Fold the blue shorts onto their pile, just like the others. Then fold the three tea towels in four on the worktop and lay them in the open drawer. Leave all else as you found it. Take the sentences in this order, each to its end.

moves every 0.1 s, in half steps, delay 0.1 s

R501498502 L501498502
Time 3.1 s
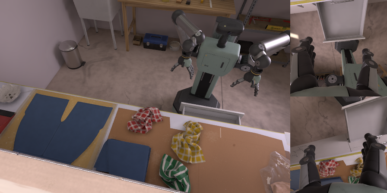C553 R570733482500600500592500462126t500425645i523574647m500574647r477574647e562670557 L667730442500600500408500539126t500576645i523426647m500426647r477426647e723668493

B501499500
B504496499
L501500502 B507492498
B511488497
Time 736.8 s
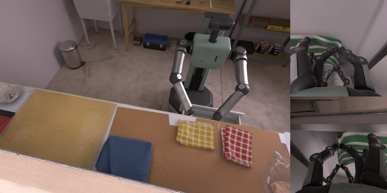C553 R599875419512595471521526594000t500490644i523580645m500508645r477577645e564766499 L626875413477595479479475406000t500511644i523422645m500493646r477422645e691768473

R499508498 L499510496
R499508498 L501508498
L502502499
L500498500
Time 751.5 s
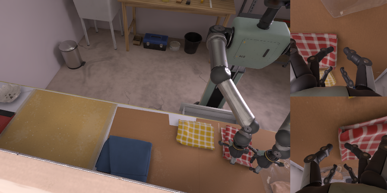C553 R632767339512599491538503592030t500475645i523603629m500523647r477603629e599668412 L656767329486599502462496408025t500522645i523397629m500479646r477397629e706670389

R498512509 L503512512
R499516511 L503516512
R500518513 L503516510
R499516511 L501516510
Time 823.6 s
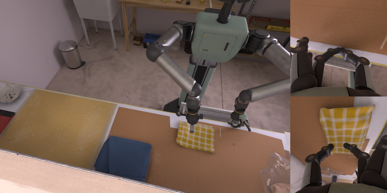C553 R576752379515597483521514597025t500478645i523603629m500521647r477600632e515654441 L658778396517596479404520517000t500511641i523419644m500499643r477419644e707668407

Li500497498r500497498
Lt500499499i500491495m500506497r500491495
Lt500489495m500520488
Lt500483491i500497499m500528480r500497499
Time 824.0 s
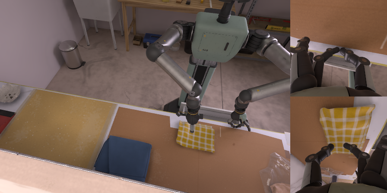C553 R576752379515597483521514597025t500478645i523603629m500521647r477600632e515654441 L658778396517596479404520517000t500512641i523419644m500496645r477419644e707668407

Lt500485492i500504502m500523483r500504502
Lt500492496i500507504m500515491r500507504
Lt500498499i500507504m500506497r500507503
Lt500505502i500507503m500496502r500507503
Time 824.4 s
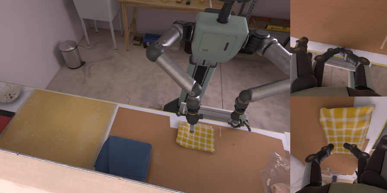C553 R576752379515597483521514597025t500478645i523603629m500521647r477600632e515654441 L658778396517596480404520517000t500510640i523418644m500499643r477419644e707668407

Lt500506502i500501500m500495503r500502501
Li500495497m500496502r500495498
Lt500495498i500490495m500511494r500490495
Lt500486494m500525484r500492496
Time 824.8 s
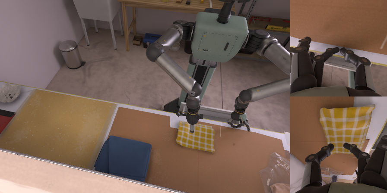C553 R576752379515597483521514597025t500478645i523603629m500521647r477600632e515654441 L658778396517596479404520517001t500513641i523420644m500495645r477421645e707668407

Lt500481491i500499499m500529480r500498499
Lt500488495i500507503m500518489r500507503
Lt500495498m500509495r500507504
Lt500502501i500507503m500500501r500507503
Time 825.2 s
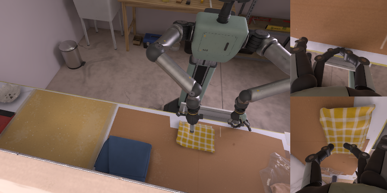C553 R576752379515597483521514597025t500478645i523603629m500521647r477600632e515654441 L658778396517596480404520517000t500511641i523418643m500499643r477417643e707668407

Lt500505502i500505502m500496502r500505502
Li500497499r500497498
Lt500499500i500490496m500505498r500490495
Lt500490496i500490495m500519489
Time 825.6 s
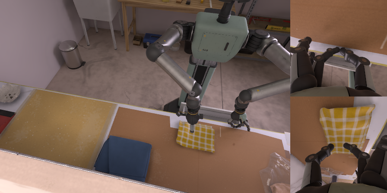C553 R576752379515597483521514597025t500478645i523603629m500521647r477600632e515654441 L658778396517596479404520517000t500512641i523423645m500495645r477424646e707668407

Lt500483491i500496498m500528480r500496498
Lt500486493i500504502m500522485r500506503
Lt500493496i500507504m500513492
Lt500500499i500507503m500503498r500507503
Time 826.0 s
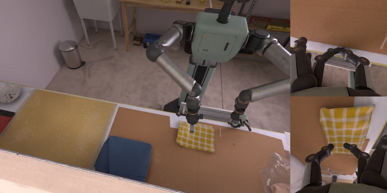C553 R576752379515597483521514597025t500478645i523603629m500521647r477600632e515654441 L658778396517596480404520517000t500510641i523417643m500499643r477418643e707668407

Lt500506502i500507503m500495502r500507503
Li500500499r500499500
Rt500498500m500501500 L499496502t500505502i500496498m500496502r500495498
R496498499 L500486506t500506502i500488494m500493502r500488494
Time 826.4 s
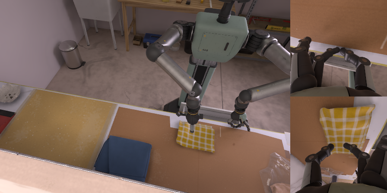C553 R576752379515597483521514597025t500478645i523603629m500521647r477600632e515654441 L658778396517596479404520517000t500513641i523424646m500495645r477424646e707668407

R493498498 L500476508t500510502i500483491m500486502r500481488
R491498496m500501500 L500468508499498502500t500510502i500482489m500484501r500481487
R489498497 L500468506499492502500t500507502i500487491r500485489
R488498495502500501500 L499470502502486506500m500494500
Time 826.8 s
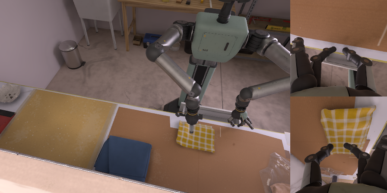C553 R575752378515597483521514597027t500477645i523603629m500521647r477600632e515654441 L658773397516597479403519517020t500521643i523406636m500483647r477406636e709665408

R490500493 L493470498503480510500t500501501i500496496m500498500
R489500491502500501500 L489470491503476512500t500499500i500497497
R486502489502500501500 L482470489503474512500t500499500m500501500
R487502491504500501500 L477470486503472512500t500499500
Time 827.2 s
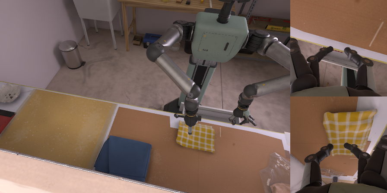C553 R572752376515598485521512597028t500476645i523603629m500522647r477600632e516654440 L657767397512598483401513503029t500524645i523399631m500478647r477398630e712662410

R488502493 L472472483503472512500i500499499
R488502493502500501500 L469476480504472513500t500499500
R490504493502500501500 L465480479504472513500m500501500
R489504491504502501500 L464482477503470512500
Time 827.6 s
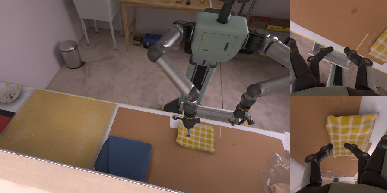C553 R570753374514598487521510597028t500476645i523603629m500522647r477600632e517655439 L651761393506599488402504482027t500523645i523398629m500479647r477398630e713660410

R489504491 L462486476501472512500
R491506492502500501500 L459488474502472514500
R491506492502500501500 L459490474504472513500
R493504492502500501500 L462492476503472512500e481500491
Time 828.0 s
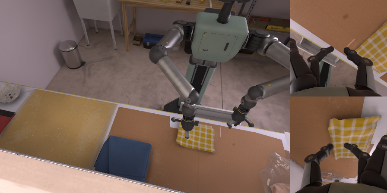C553 R567754371513599490522507597028t500476645i523603629m500522647r477600632e520656438 L643758387499600491408495461026t500523645i523398629m500479647r477398630e710661409

R493504490502500501500 L461496474503472512500
R493504490 L461498472503470510500
R493506490 L460500470504470505500
R493506490 L457498469506470505500
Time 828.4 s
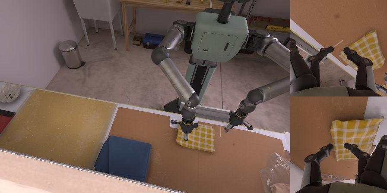C553 R566756369513599492522505597028t500476645i523603629m500522647r477600632e523657436 L634758381492599493420490441026t500523645i523398629m500479647r477398630e706661407

R491508490 L455498467506468505500
R493508490 L454500465504470505500
R495508489 L451502462504470505500
R495508491 L451504460506470505500
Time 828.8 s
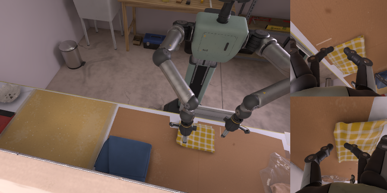C553 R564758366513599492522505597028t500476645i523603629m500522647r477600632e524658435 L624758373490599495436490424026t500523645i523398629m500479647r477398630e696664404

R493508490 L448506459505470503500
R493508490 L446506458503470503500
R495510491 L448506457504470505500
R497510490 L453508462504474505500
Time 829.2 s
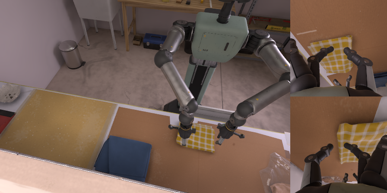C553 R563760363513599492522505597028t500476645i523603629m500522647r477600632e527660434 L613759363488599497456492411026t500523645i523398629m500479647r477398630e682667401

R498508492 L458508464503478503500
R498504494 L464506471501482502500
R499502496 L470506477501484502500
R499502498 L478504483501488502500
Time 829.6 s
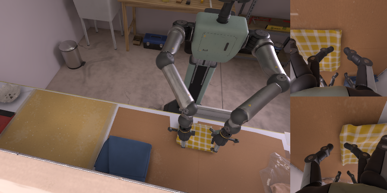C553 R562762360513599492522505597028t500476645i523603629m500522647r477600632e529662433 L603761355486599498472494404026t500523645i523398629m500479647r477398630e669670401

R500502500 L486502489501492502500
L494500495
R501498502
hold
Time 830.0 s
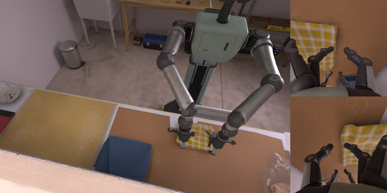C553 R562763360513599492522505597028t500476645i523603629m500522647r477600632e530663433 L599762352485599498479495402026t500523645i523398629m500479647r477398630e663671402

hold
hold
hold
L503500503
R502498506
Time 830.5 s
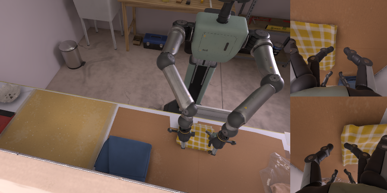C553 R562763360513599492522505597028t500476645i523603629m500522647r477600632e530663433 L599762352485599498479495402026t500523645i523398629m500479647r477398630e663671402

hold
hold
R499502502 L502502506t500501501m500499500
R499506504t500498500m500502500 L502506506t500503501m500497500
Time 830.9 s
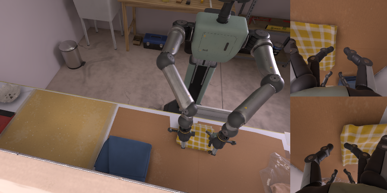C553 R562763360513599492522506597028t500476645i523603629m500522647r477600632e530663433 L600763352485599498479495402026t500523645i523398629m500479647r477398630e663671402

R498512509 L502512508t500503500
R499516511 L501516510t500502500
R500520513 L501518512
R501518512 L501518512m500499500
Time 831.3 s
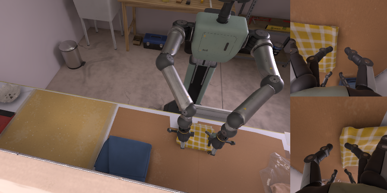C553 R562767361513599492522506597031t500475645i523603629m500524647r477600632e528665433 L600767353485599498479495402031t500525645i523398629m500477647r477398630e664674402

R501518510 L503518510
R503518510 L503518510
R503518510 L503518510
R501518510 L503518512
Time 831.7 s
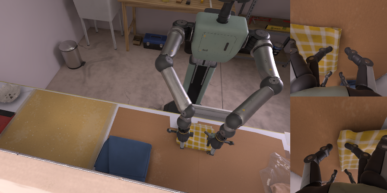C553 R562770363513599492522505597032t500475645i523603629m500524647r477600632e528667433 L600770355485599498478495402032t500525645i523398629m500476647r477398630e665675402

R501518510 L503518512
R501516510 L503516510
R501512510 L502512508
R502508508 L504508505
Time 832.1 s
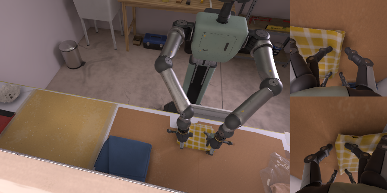C553 R562774364513599492522506597031t500475645i523603629m500524647r477600632e527669433 L600774356485599498479495402032t500525645i523398629m500476647r477398630e666678402

R502504506 L504504505
L501500504
hold
Rm500503501
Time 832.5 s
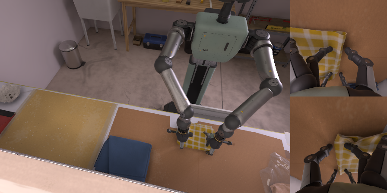C553 R563775365513599492522505597030t500475645i523603629m500522646r477600632e527670433 L600775356485599498479495402031t500525645i523398629m500477647r477398630e666679402

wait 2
Rm500504501
Lm500499500
hold
Rm500504501
hold
Rt500501500m500502501r500503498 Lt500499500m500500501
Rt500505500m500497501 Lt500495500m500504500
Rm500496501 Lm500505500
Rt500505500m500496500 Lt500495500m500505500
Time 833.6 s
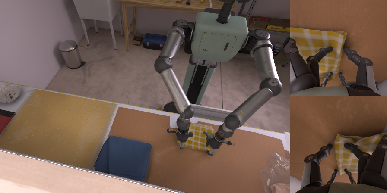C553 R563775365513599492522505597027t500477645i523603629m500522647r477602630e527670433 L600775357485599498479495402028t500523645i523398629m500478647r477398630e666679402

Rt500505500m500495500 Lt500495500m500505500
Rt500505500m500495500 Lt500495500m500505500
Rt500505500m500495500 Lt500495500m500505500
Rt500505500m500495500 Lt500495500m500505500
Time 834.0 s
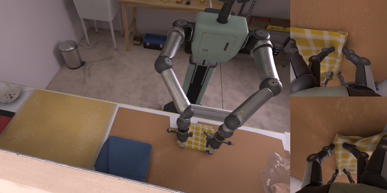C553 R563775365513599492522505597017t500482645i523603629m500517647r477602629e527670433 L600775357485599498479495402017t500518645i523398629m500483647r477398630e666679402

Rt500505500m500495500 Lt500495500m500506500
Rt500505500m500495500 Lt500495500m500506500
Rt500505500m500495500 Lt500495500m500506500
Rt500505500m500495500 Lt500494500m500506500
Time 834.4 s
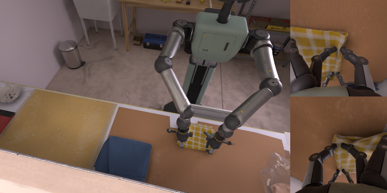C553 R563775365513599492522505597008t500488645i523603629m500513647r477603629e527670433 L600775357485599498479495402007t500513645i523398629m500489647r477398630e666679402

Rt500505500m500495500 Lt500494500m500506500
Rt500505500m500495500 Lt500494499m500507499
Rt500505500m500495500 Lt500498499m500508499
Rt500505500m500495500 Lt500494497m500508496
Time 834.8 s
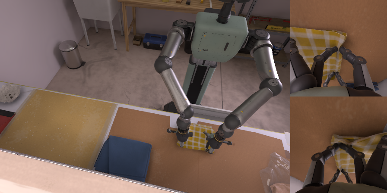C553 R563775365513599492522505597000t500493645i523603629m500509647r477603629e527670433 L600775356485599498479494402002t500511646i523398629m500491648r477398630e666679402

Rt500505500m500494500 Lt500485493i500504503m500522488r500503503
Rt500503499m500495498 Lt500476488i500506505m500533479r500506505
Rt500513493i500498502m500480490r500496503 Lt500473485i500506505m500537475
Rt500522487i500495505m500468480r500494505 Li500506505r500506505
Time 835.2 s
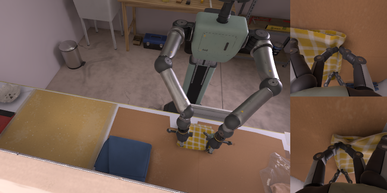C553 R563775365513599492522505597000t500495646i523603629m500507648r477602629e527670433 L600775357485599498479495402000t500509645i523402632m500493647r477402633e666679402

Rt500525484i500492507m500464475r500494505 Li500506505r500506505
Ri500493506r500494505 Li500507505r500507505
Rt500524485i500494505r500494505 Li500507504
Ri500493505r500493505 Li500507504
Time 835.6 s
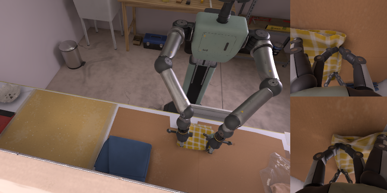C553 R563775365513599492522505597000t500496645i523595636m500507647r477595636e527670433 L600775356485599498479495402000t500509645i523410639m500493647r477410639e666679402

Rr500493504 Li500507504r500504503
Rr500493504 Li500507504r500505503
Ri500496502r500493504 Li500507504r500504502
Ri500496502r500493504 Li500507504r500501500
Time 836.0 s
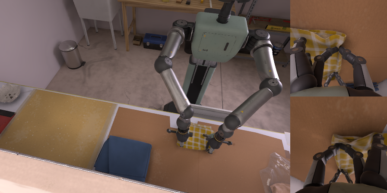C553 R563775365513599492522505597000t500496645i523590639m500507647r477588640e527670433 L600775357485599498479495402000t500509645i523415641m500493647r477414642e666679402

Ri500496503r500493504 Li500507503r500501501
Ri500494503r500494503 Li500506503r500503502
Ri500496502r500495502 Lr500503501
Ri500499500 Li500505503r500498499
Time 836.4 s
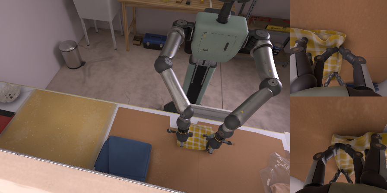C553 R563775365513599492522505597000t500496645i523586642m500507647r477581644e527670433 L600775357486599498479495402000t500509645i523417643m500493647r477416643e665679402

Ri500496502 Lr500499499
Lr500501500
Ri500495503 Li500504502r500500499
Lr500502501
Ri500496502 Lr500504502
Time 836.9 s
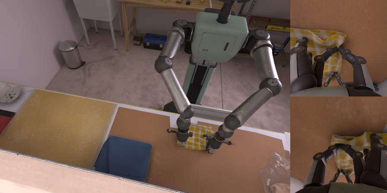C553 R563775365513599492522505597000t500496645i523584642m500507647r477578645e527670433 L600775357486599498479495402000t500509645i523417643m500493647r477416643e665679402

Ri500497501
hold
Ri500496502
Ri500494503 Lr500502500
Rm500464476
Rt500517489i500499500m500471482r500504498 Lt500481490i500499500m500529482r500496498
R500498500t500499497i500510494m500493494r500513493 L501498502t500498496i500489493m500508493r500487493
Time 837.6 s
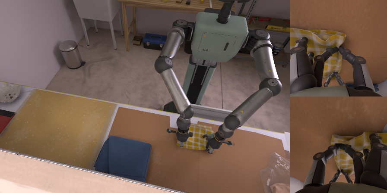C553 R563775365513599492522505597000t500496645i523583643m500507647r477578645e527670433 L600775357486599498479495402000t500509645i523417643m500493647r477423645e665679402

Rt500483500i500513491m500512499r500519489 L501496502t500512499i500487491m500488499r500481489
R501494502i500513491m500517500 L501496502t500516500i500487491m500483500r500484489
R501492504t500483501i500511492r500512491 L501494502t500517501i500488491m500482501r500488491
R501492504i500507495m500509501r500508494 L501492504t500509501m500490501r500492493
